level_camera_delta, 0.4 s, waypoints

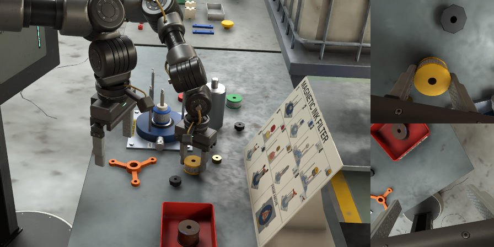R -116 664 966, 0 100 0, -38 0 -92, 110. L 71 921 1267, 0 100 0, -86 0 51, 53. Base. Camera 947, 3 53 85, 100 -5 0

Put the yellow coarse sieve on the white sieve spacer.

R500500500 L491407520500500500490 B500500500
